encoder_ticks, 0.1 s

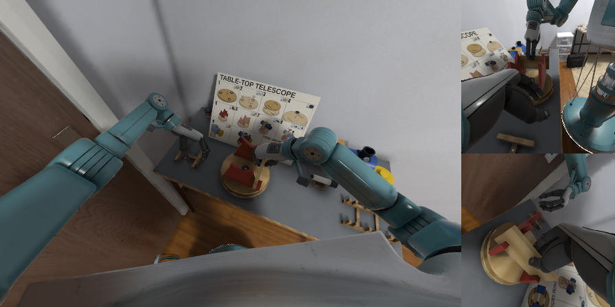R joints 16 39 -28 122 44 -67 -22, 413 -162 144, 18 -6 -98, 49 87 4, 6, tips 15 35 124, 23 57 125, 6 57 126. L joints 64 7 -53 33 94 -96 -60, 459 77 142, -58 0 -82, 0 100 0, 30, tips 15 -24 124, 24 -69 125, 6 -69 125. Torso joints 332. Base. Camera 130 -9 654, 55 -7 -83, -13 -99 0
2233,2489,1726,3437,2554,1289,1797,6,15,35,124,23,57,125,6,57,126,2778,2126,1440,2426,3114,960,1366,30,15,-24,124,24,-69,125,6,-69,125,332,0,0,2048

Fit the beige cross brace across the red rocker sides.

2220,2485,1719,3417,2544,1315,1784,0,16,54,117,22,47,121,5,46,121,2778,2126,1440,2426,3114,960,1367,31,15,-24,124,24,-69,125,6,-69,125,332,0,0,2048
